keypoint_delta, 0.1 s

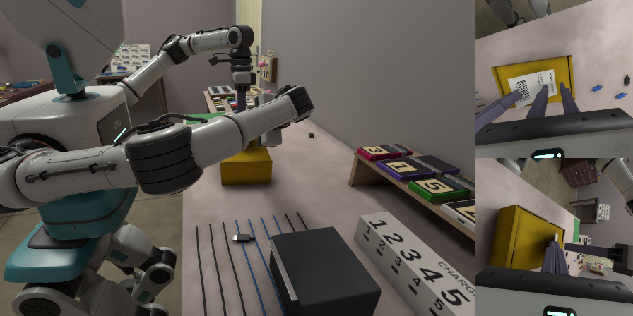R 21 273 693, -38 54 75, -4 -82 57, 0. L 10 268 794, 0 100 0, -6 0 100, 30. Camera 405, -1 46 89, 100 1 0

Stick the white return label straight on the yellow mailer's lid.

R501517494500504497499496503 L501519474
